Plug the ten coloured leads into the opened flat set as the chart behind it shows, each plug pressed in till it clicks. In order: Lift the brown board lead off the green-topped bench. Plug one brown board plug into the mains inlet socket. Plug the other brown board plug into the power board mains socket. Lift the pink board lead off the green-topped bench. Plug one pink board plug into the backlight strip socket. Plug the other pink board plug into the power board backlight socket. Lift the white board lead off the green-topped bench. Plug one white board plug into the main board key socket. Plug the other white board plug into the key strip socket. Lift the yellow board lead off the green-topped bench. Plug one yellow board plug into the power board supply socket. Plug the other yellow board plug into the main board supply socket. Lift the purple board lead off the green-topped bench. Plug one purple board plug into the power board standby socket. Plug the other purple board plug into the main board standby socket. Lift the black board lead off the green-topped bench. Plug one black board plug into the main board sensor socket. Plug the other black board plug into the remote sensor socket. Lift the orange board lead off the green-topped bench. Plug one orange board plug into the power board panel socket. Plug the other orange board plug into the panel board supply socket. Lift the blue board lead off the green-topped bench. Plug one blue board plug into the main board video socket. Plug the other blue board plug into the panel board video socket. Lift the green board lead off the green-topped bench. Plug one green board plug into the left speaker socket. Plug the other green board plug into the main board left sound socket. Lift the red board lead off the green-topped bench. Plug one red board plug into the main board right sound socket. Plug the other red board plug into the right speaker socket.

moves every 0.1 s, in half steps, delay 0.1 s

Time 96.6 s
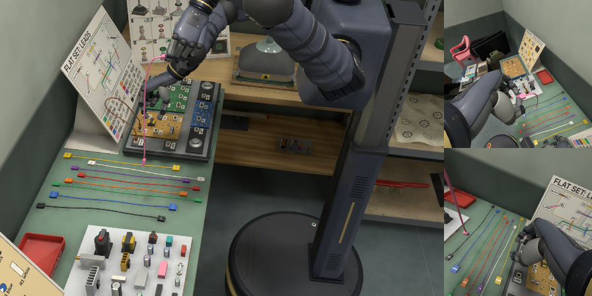C541 R463731555496594466401500510013t514527624i515566626m506544574r490541566l478539560e514690646 L476664525458591504509500600001t519466606i518443609m506455563r490457556l478458551e526602478

hold
hold
hold
hold
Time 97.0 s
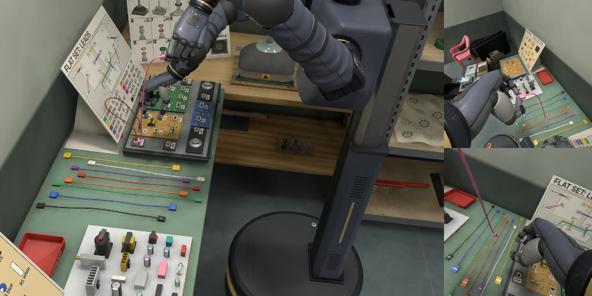C541 R463731555496594466401500510013t514527624i515566626m506544574r490541566l478539560e514690646 L476664525458591504509500600001t519466606i518443609m506455563r490457556l478458551e526602478

hold
hold
hold
hold
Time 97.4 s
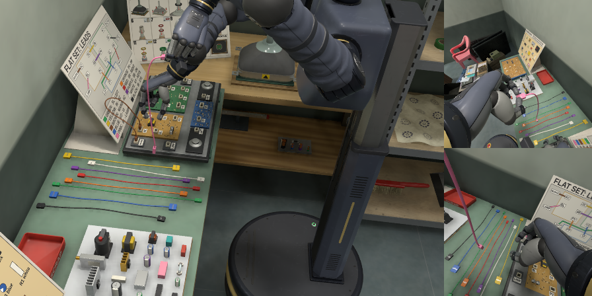C541 R463731555496594466401500510013t514527624i515566626m506544574r490541566l478539560e514690646 L476664525458591504509500600001t519466606i518443609m506455563r490457556l478458551e526602478

Lt499494497i501506496
hold
hold
hold
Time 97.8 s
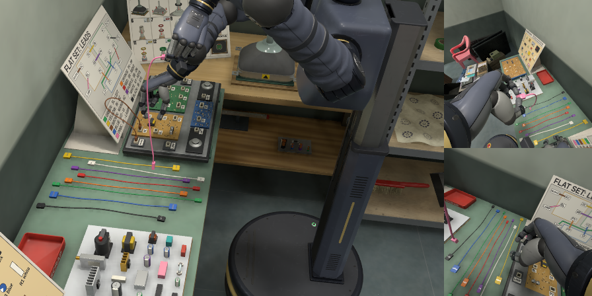C541 R463731555496594466401500510013t514527624i515566626m506544574r490541566l478539560e514690646 L476664525458591504509500600001t518466607i518443608m506455563r490457556l478458551e526602478

hold
hold
hold
hold
